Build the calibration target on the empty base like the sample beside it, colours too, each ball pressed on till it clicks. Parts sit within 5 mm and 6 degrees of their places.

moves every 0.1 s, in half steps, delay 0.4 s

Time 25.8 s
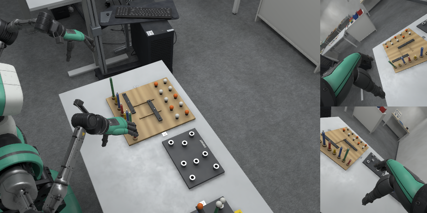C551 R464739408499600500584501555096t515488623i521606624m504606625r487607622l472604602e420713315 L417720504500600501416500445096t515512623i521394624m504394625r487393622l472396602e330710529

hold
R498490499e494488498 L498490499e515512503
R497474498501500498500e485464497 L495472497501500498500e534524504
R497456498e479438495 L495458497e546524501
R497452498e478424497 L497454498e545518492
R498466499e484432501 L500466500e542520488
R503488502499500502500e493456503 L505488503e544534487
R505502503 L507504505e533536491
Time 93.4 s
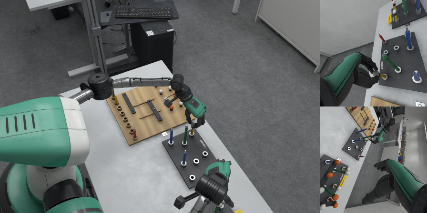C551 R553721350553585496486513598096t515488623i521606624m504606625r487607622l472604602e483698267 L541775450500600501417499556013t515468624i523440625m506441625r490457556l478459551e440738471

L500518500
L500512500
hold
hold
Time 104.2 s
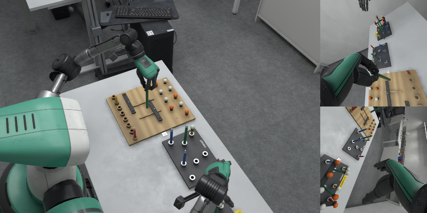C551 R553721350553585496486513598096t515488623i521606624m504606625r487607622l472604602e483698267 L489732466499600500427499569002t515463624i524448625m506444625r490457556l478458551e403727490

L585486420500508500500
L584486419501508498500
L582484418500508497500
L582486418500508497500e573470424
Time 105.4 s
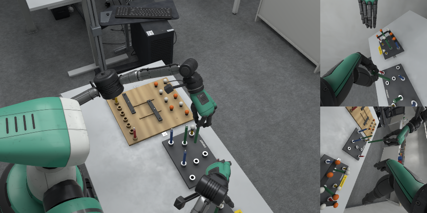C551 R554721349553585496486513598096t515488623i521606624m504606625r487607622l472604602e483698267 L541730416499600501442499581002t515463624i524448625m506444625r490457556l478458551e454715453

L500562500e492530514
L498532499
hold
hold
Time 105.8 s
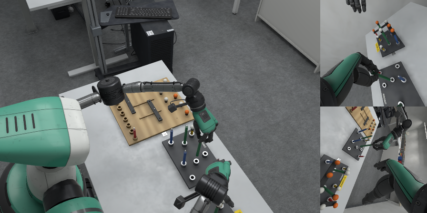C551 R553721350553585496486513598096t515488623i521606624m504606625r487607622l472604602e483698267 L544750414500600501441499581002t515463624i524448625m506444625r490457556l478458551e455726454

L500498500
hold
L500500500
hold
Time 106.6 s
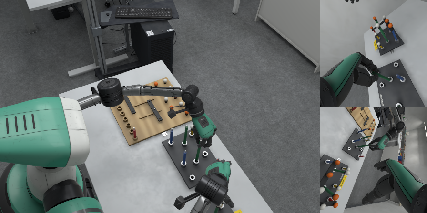C551 R554721350553585496486513598096t515488623i521606624m504606625r487607622l472604602e483698267 L544758414500600501441499581002t515463624i524448625m506444625r490457556l478458551e454730456

hold
hold
Ll501501501
Lm500506497
hold
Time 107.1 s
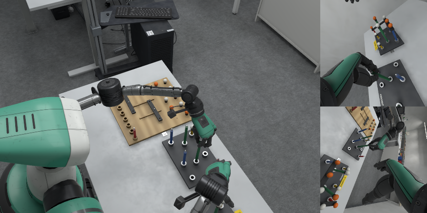C551 R553721350553585496486513598096t515488623i521606624m504606625r487607622l472604602e483698267 L544759414500600501441499581002t515463624i524448625m506444625r490457556l478458551e454730456

hold
hold
hold
L497500498496500499500
L497500498494500498500
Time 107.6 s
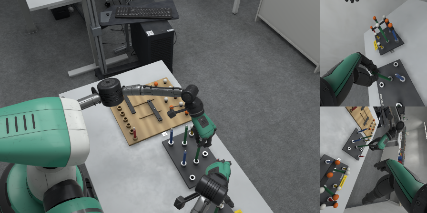C551 R553721350553585496486513598096t515488623i521606624m504606625r487607622l472604602e483698267 L544759414500600501441499581002t515463624i524448625m506444625r490457556l479460552e454730456

L498502499
L500502500
L498508499
L498512499
L499520502
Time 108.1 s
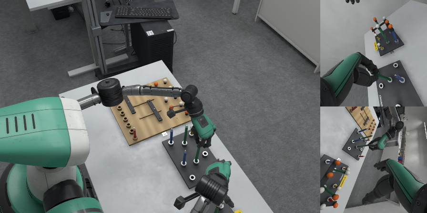C551 R553721350553585496486513598096t515488623i521606624m504606625r487607622l472604602e483698267 L543759414501600498441502581002t515463624i524448625m506444625r490457556l479460552e453731457

L499524502
L500524500
L498516499
hold
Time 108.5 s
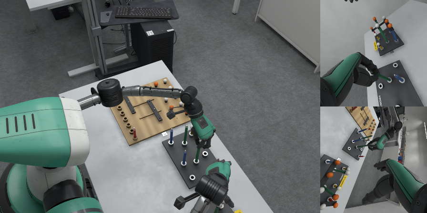C551 R553721350553585496486513598096t515488623i521606624m504606625r487607622l472604602e483698267 L543761414501600498441502581002t515463624i524448625m506444625r490457556l479460552e453732457

L500502500
hold
hold
hold
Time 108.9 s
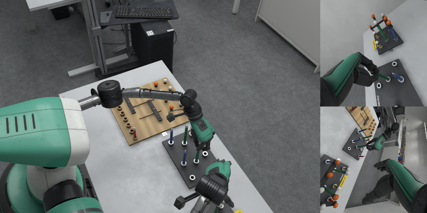C551 R553721350553585496486513598096t515488623i521606624m504606625r487607622l472604602e483698267 L543765414501600498441502581002t515463624i524448625m506444625r490457556l479460552e453734458

Lt501495498i499503499m500503498l500501500
Lt501500500i500501500m500501500l500500501
Lt500501500i500499500m500499500l500499500
Lt500501500i500498500m500498500l500499500
Lt500502500i500497500m500497500
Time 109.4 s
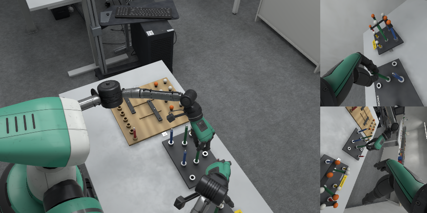C551 R553721350553585496486513598096t515488623i521606624m504606625r487607622l472604602e483698267 L543765414501600498441502581002t515463624i524448625m506444625r490457556l479460552e453735458

Lt500502500i500497500m500497500
Lt500508500i500488500m500492500r500502503l501500502
Lt500511500i500485500m500489500r501503504l500500503
Lt500509500r500502507l501502505
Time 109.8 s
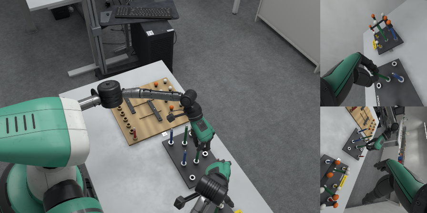C551 R553721350553585496486513598096t515488623i521606624m504606625r487607622l472604602e483698267 L543765414501600498441502581006t515465624i524446626m506442625r490457556l478459552e453735458

Lr500501505l501501504
Lt500501500r500500504l501500502
Ll500500502
Lr500500502
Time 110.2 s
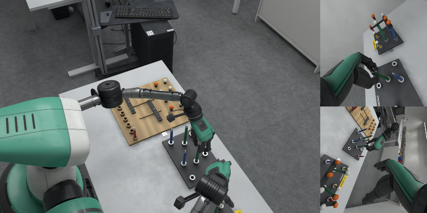C551 R553721350553585496486513598096t515488623i521606624m504606625r487607622l472604602e483698267 L543765414501600498441502581022t515472624i524436626m506435625r490459559l478459554e453735458

Lr500500502
L498486499
L498466499l501500501
L497440500
L496422502
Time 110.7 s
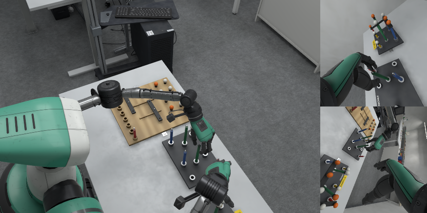C551 R553721350553585496486513598096t515488623i521606624m504606625r487607622l472604602e483698267 L543765414501600498441502581032t515477624i524430626m506430625r490460564l478461559e453735458

L474432513
L439466531e457494558
L411500547e430514585
L398516551
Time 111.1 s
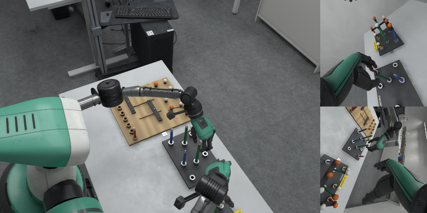C551 R554721350553585496486513598096t515488623i521606624m504606625r487607622l472604602e483698267 L543759414501600498441502581032t515476624i524430626m506430625r490460566l479461560e453732457

L395522549
L398522548500502503500
L398522548
L397522550
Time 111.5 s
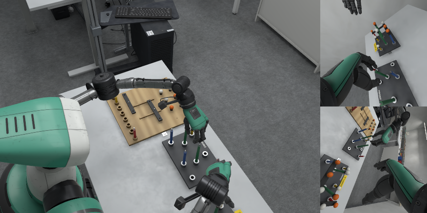C551 R554721349553585496486513598096t515488623i521606624m504606625r487607622l472604602e483697267 L533751419501600498441502581032t515476624i524430626m506430625r490460566l479461560e446730467

L397522550500500503500e396508547
L398522551e392500539
L398522551502500501500
L397522550
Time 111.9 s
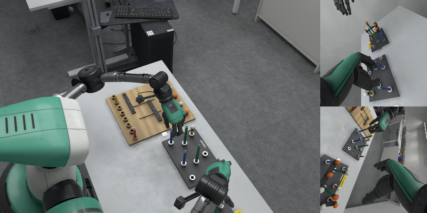C551 R554721350553585496486513598096t515488623i521606624m504606625r487607622l472604602e483697267 L513755429501600499442502581032t515476624i524430626m506430625r490460566l479461560e428735481

L405530545
L418546540500502503500
L443556529
L471556514
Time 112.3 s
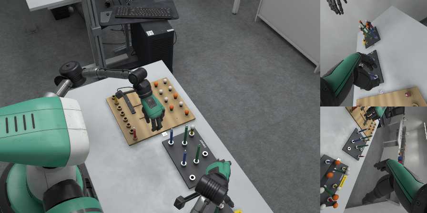C551 R553721350553585496486513598096t515488623i521606624m504606625r487607622l472604602e483698267 L492760439501600500441501581032t515476624i524430626m506430625r490460566l479461560e405737489

L493542503
L500522500
hold
hold
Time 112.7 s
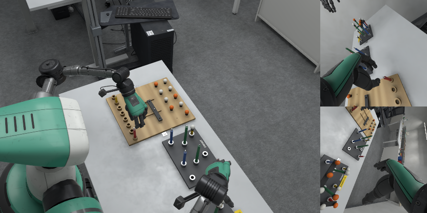C551 R553721350553585496486513598096t515488623i521606624m504606625r487607622l472604602e483698267 L477767446501600500442500581032t515476624i524430626m506430625r490460566l479461560e385736490

hold
L498512499t500495500i500506500m500505500
L498528499503500500500
L500538500t500495500i500507500m500505500
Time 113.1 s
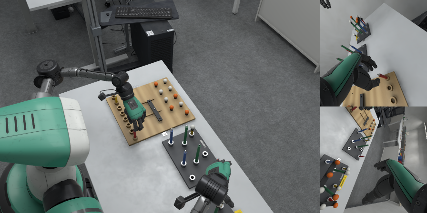C551 R553721350553585496486513598096t515488623i521606624m504606625r487607622l472604602e483698267 L475774447500600500442500582032t515476624i524430626m506430625r490460566l479461560e383736490

L500540500t500496500i500507500m500505500
L500538500t500496500i500506500m500505500
L498532499t500496500i500507500m500505500
Lt500496500i500507500m500505500
L500506500t500496500i500507500m500505500
